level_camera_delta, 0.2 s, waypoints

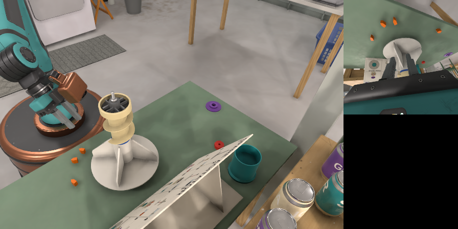R -300 555 541, 52 84 -15, 29 0 96, 28. Base. Camera 724, 1 69 72, 100 -2 0

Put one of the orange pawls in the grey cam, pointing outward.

R470561508501492502500 B500500500
